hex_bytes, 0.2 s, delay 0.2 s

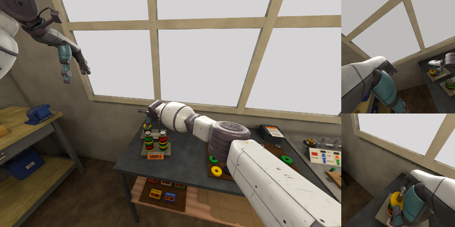R -179 567 759, -29 96 -3, -10 0 100, 30, tips 25 24 135, 24 92 136, 9 55 79. L -399 131 540, 0 100 0, 7 0 -100, 119, tips 22 14 152, 30 -130 154, 6 -130 154. Base. Camera 661, 0 52 86, 100 0 0

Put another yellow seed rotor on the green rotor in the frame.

800800800800800800B867FE7DF8307F181C832800800800800800800800800800000800800800800800800800800800800800800
